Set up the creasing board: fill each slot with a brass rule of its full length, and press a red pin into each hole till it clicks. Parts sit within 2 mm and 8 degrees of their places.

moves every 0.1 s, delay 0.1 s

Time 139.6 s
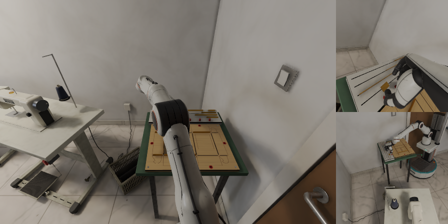C536 R490653452500600501584500554032t522528665i523602660m509562606r486557594l470555584e498569333 E477536

R500498500501485500500t501505494i500500501r500500499
R501498500501485500500t501509494i500496500m500500497r500501497l500501498
R501498500501485500500t500502498i500499499m500501500r500501500l500500501
R501499500501485500500t500500503i501497498m500500499r500500499l501500500
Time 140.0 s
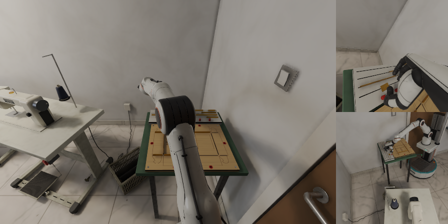C536 R489653453500600501569499573025t523535654i523600658m509562605r486557593l470555584e501563328 E477536

R500499500501485500500t500498501i500500499m500500502r500500501l501500501
R501499500501485500500t501499500i500501500m500500501
R501499500501485500500
R501498501501485500500
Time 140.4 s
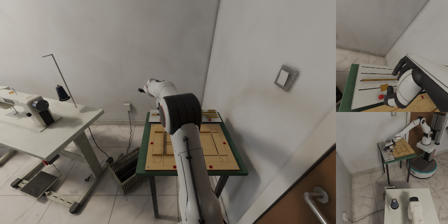C536 R490652456501600502549498587024t523534655i524599656m509562605r486557593l470556584e507558328 E477536

R500499501500485500500t500499500
R501500500500485500500
R501502500501485501500
R500504500501485501500
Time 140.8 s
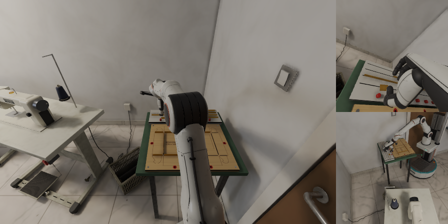C536 R490652457501600502524498597026t524533655i524599656m509562606r486557593l470556584e511556326 E477536

R501506500500486500500
R501505500500487500500
R501505500501490501500
R501504500501494501500
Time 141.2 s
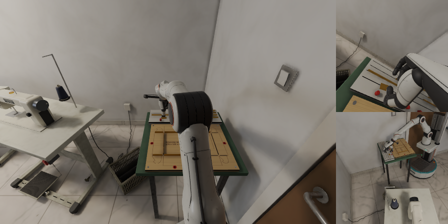C536 R490654457501600502503497600026t524533655i524599656m509562606r486557593l470556584e513556326 E477536

R500502499500497500500
hold
hold
R500499499500500501500
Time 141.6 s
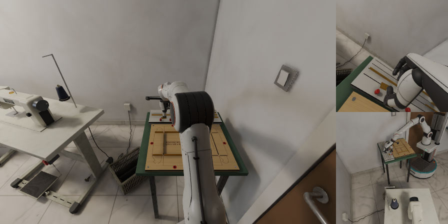C536 R490655457500600503499497600026t524533655i524599656m509562606r486557593l470556584e513556326 E477536

R500501499
R501504500
R500505499
R500505499
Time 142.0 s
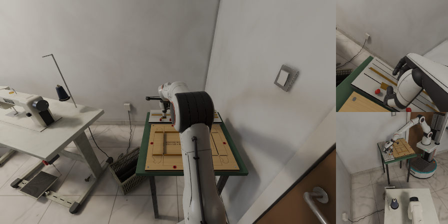C536 R490656458500600503499497600026t524533655i524599656m509562606r486557593l470556584e513556327 E477536

R500504499
R500505499
R500505499
R500504499
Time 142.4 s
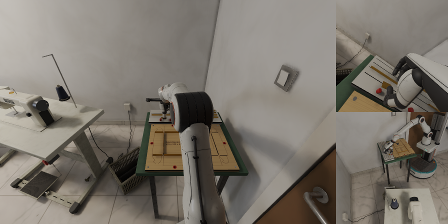C536 R490659457500600503499497600026t524533655i524599656m509562606r486557593l470556584e513557328 E477536

R500504499
R500505499
R500505499
R501504500
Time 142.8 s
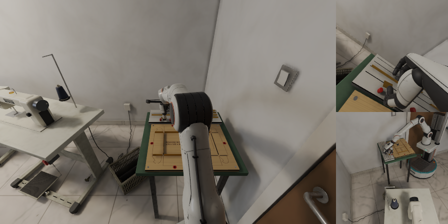C536 R490662457500600503499497600026t524533655i524599656m509562606r486557593l470556584e513558328 E477536

R501503500
R500502499
R500502499
R500502499
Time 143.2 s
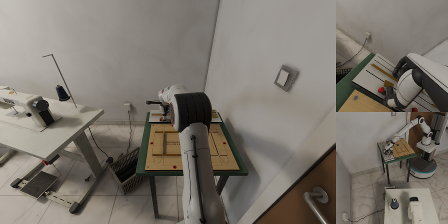C536 R490663458500600503499497600026t524533655i524599656m509562606r486557593l470556584e513558329 E477536

R500502499
R500501499
R501501499
R501502499
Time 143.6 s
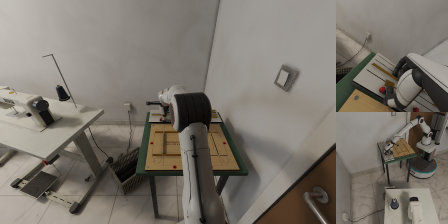C536 R490665457500600503499497600026t524533654i524599656m509562606r486557593l470556584e513558329 E477536

R500499499
Rt499500500
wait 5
R501499500
R501499501
R501499503
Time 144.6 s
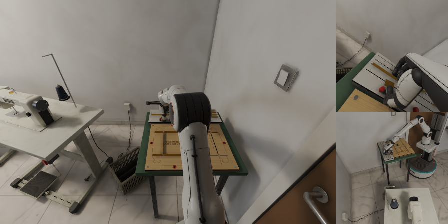C536 R490665458500600503499497600026t523533654i524599656m509562606r486557593l470556584e513558330 E477536

R501499503
R500499503
R500499504
R500500504
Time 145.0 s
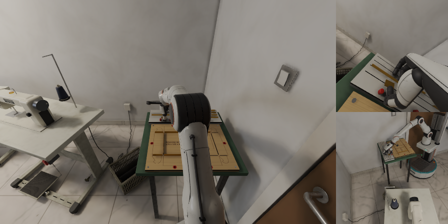C536 R490665460500600503499497600026t523533654i524599656m509562606r486557593l470556584e513560331 E477536

R501500504
R501499504
R500499504t501500500
R500499503
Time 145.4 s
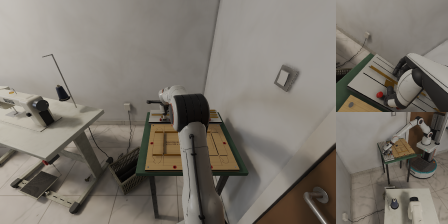C536 R490665462500600502499498600026t523533654i524599656m509562606r486557593l470556584e513561332 E477536

R500499502
R501499501t500500501
hold
hold
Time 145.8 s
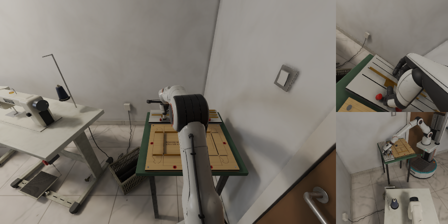C536 R490665463500600503499497600027t524532655i524599656m509562606r486557593l470556584e513562333 E477536

hold
hold
Rt500501500
Rt499502500
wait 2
R500500500t499502499
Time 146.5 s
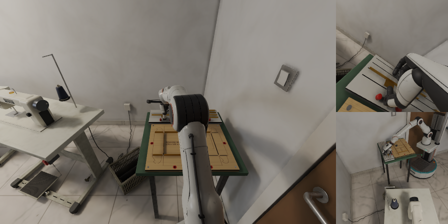C536 R490665463500600502499497600026t524533655i524599656m509562606r486557593l470556584e513561333 E477536

R500500501
R500500502
hold
hold
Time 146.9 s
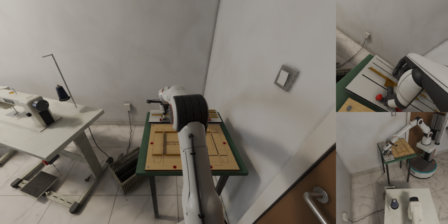C536 R490665463500600502499498600027t523532655i524599656m509562606r486557593l470556584e512562333 E477536

hold
R500500501t500504500
R500500502
Rt501505500
Rt501506499
hold
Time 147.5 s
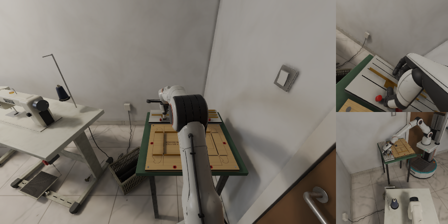C536 R490665463500600502499498600028t523531655i524599656m509562606r486557593l470556584e512562334 E477536

Rt501507499
hold
Rt502508499
R501499499
R501499498t502509499
R500498499
R500497500
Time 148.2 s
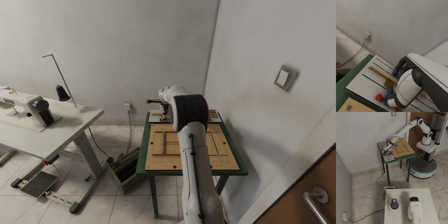C536 R490665463500600502499498600026t523534655i524599656m509562606r486557593l470556584e512562333 E477536

R500497501
R500496501t501506498
hold
hold
hold
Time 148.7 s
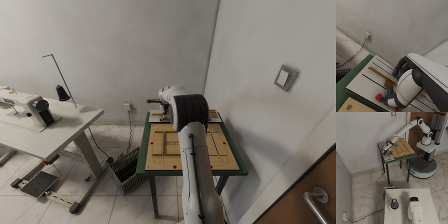C536 R490664462500600502499498600025t524534655i524599656m509562606r486557593l470556584e513561333 E477536

R500496501t501505498
R500495502
R500495502
R500495502
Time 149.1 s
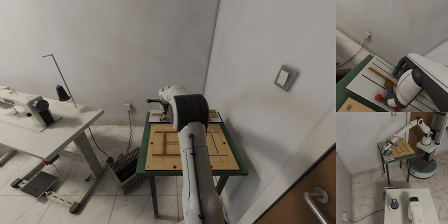C536 R490663463500600502499498600026t524533655i524599656m509562606r486557593l470556584e513561333 E477536

R500495502
R500494502t501505499
R500495502t500505499
R500496503t500505499
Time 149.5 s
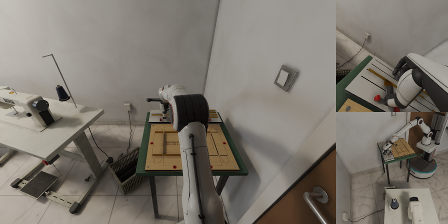C536 R490661463500600503499497600025t524535655i524599656m509562606r486557593l470556584e513561333 E477536

R500498503
R500499504
R500500504t500500501
R500499504t500496501
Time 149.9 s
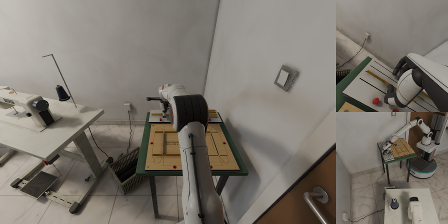C536 R490662465500600502499498600021t524538654i524599656m509562606r486557593l470556584e512562334 E477536

R500499503
R501499503t500496500
R501500501
R500500500
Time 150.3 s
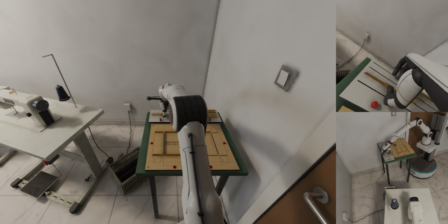C536 R490662467500600503499497600025t524534655i524599656m509562606r486557593l470556584e512563335 E477536

hold
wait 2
R500498497
R500496495
R500493494
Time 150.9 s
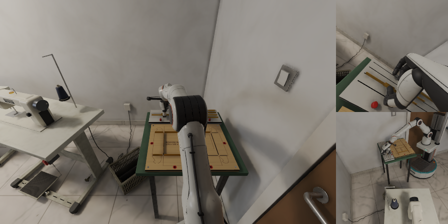C536 R494658464500600503500497600026t524533655i524599656m509562606r486557593l470556584e515559332 E477536

R501487494
R501481494
R500477492
R500477491
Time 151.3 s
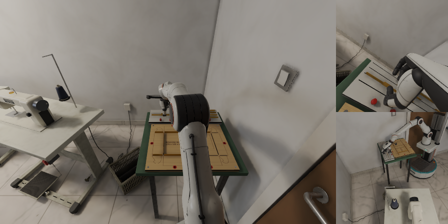C536 R494652462500600503500497600026t524533655i524599656m509562606r486557593l470556584e515556328 E477536

R500484494
hold
R500500499
hold
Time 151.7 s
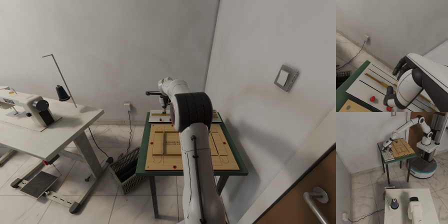C536 R490650462500600503499497600026t524533655i524599656m509562606r486557593l470556584e513558329 E477536

hold
Rt500497505i500506507m500500505
Rt500487516i501521519m499503528
Rt501469521i506537520m498532558
Rt499462515i509538511m500576562
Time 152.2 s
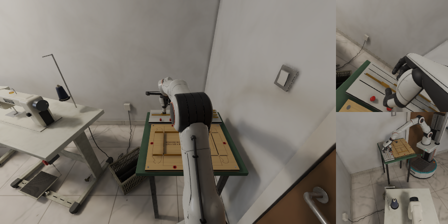C536 R490650462500600503499497600056t524518671i525624676m507567639r486557593l470556584e513558329 E477536

Rt498468504i507521502m501572539
Ri504506500m502546511
Rt499494499i502504499m501521500
Rt499497500m501512500
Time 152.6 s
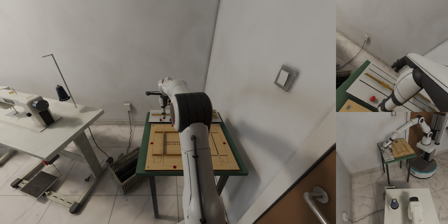C536 R490650462500600503499497600136t522486676i533646678m508642678r486557593l470556584e513558329 E477536

Rt499498500
hold
Rt500507501i500497501m500497500
Rt500514502i500492501m500491500
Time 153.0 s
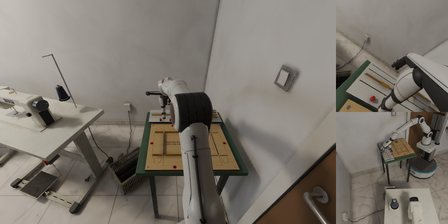C536 R490650462500600503499497600136t521484675i533649677m509649678r486557593l470556584e513558329 E477536

Rt500514501i500489501m500488500
Ri500489500m500488500
R500499499499500500500t500504500i500490500m500488500
Ri500489500m500488500
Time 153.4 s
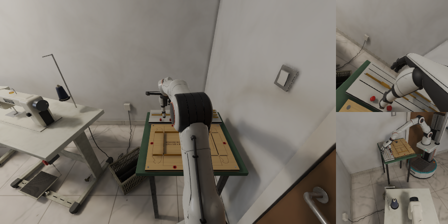C536 R490650462500600502499498600110t521501679i533633678m509633678r486557593l470556584e513558329 E477536

R500499499499500500500t500502498i501489500m500488500
R500499499t500508500i501490500m500488500
R499499499499500501500t500512500i500489500m500488500
Rt500511500i500489500m500488500
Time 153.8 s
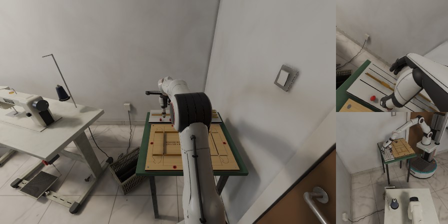C536 R490650462500600501499499600093t521506677i534621678m509619678r486557593l470556584e513558329 E477536

R500499499499500500500t500510500i500489500m500488500
R500499498499500500500t500510500i500488500m500488500
Rt500510500i500487500m500488500
R500499499499500500500t500510500i500487500m500488500
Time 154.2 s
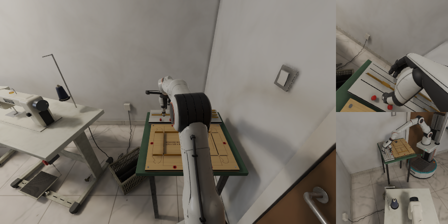C536 R489651461499600499499501600064t521519677i534606678m509604678r486557593l470556584e513559330 E477536

Rt500510500i500487500m500487500
R500499499t500511500i500486500m500487500
Rt500511500i500488500m500494500
Rt500512500m500494500
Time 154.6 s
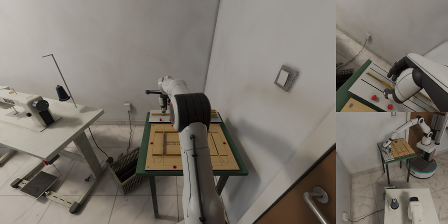C536 R489651461499600498499502600031t521534677i534586679m509587678r486557593l470556584e513559330 E477536

Rt500512500
Rt500512500
Rt500504499i499498499m500497499
Rt500502500i500500499m500500499
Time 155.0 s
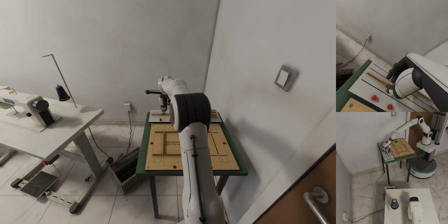C536 R489651461499600498499502600014t521547677i534583678m509583678r486557593l470556584e513559330 E477536

Rt500502500
Rt500503500m500501500
hold
hold
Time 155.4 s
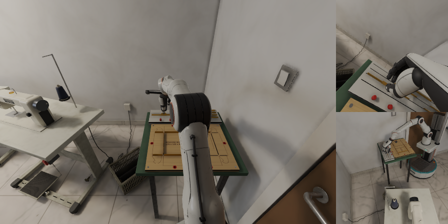C536 R489651461499600498499502600012t522549677i534583678m509583678r486557593l470556584e513559330 E477536

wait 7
R500500499
R500501499
R500501499
R500501499
R501501499
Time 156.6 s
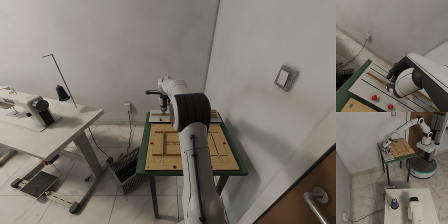C536 R489651461499600498499502600012t522549677i534583678m509583678r486557593l470556584e513559330 E477536

R501501499
hold
R500500499
hold
hold
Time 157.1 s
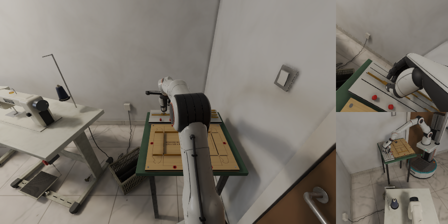C536 R489652461499600498499502600012t522549677i534583678m509583678r486557593l470556584e513559330 E477536

hold
R500503499
R500507499
R500508499
R501507499
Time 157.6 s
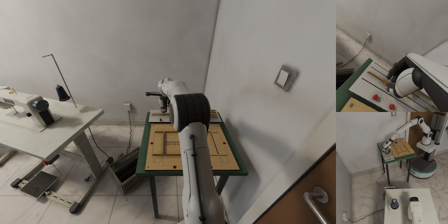C536 R489655461499600498499502600012t522549677i534583678m509583678r486557593l470556584e513560331 E477536

R501505499
R500503499
hold
hold
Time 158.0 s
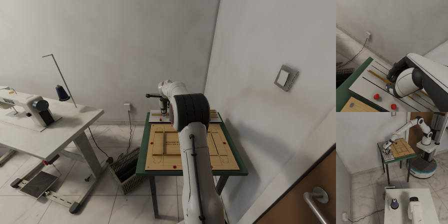C536 R489657461499600498499502600012t522549677i534583678m509583678r486557593l470556584e513560331 E477536

R501499500
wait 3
Rt500505500i500496500m500496500
R500499499
Rt500505500i500496500m500495500
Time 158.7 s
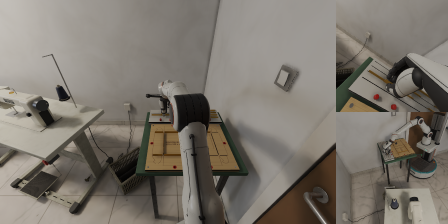C536 R489657461499600498499502600008t522552677i534581678m509581678r486557593l470556584e513560331 E477536

Rt500504500i500496500m500495500
Rt500504500i500496500m500495500
Rt500504500i500496500m500496500
Rt500503499i499500500m500499499
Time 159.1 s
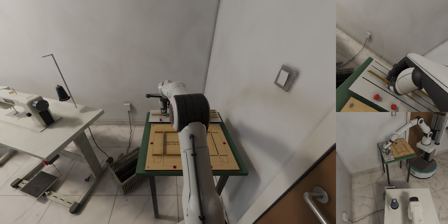C536 R489657461499600498499502600000t522556677i534577678m509576678r486557593l470556584e513560331 E477536

Rt501510496i499497498m500496497r500500497l500500498
Rt501517494i498494497m499493496r500500496l500500496
Rt501518493i498492497m499492496r500500496l501500496
Rm499492496r500500496l501501496
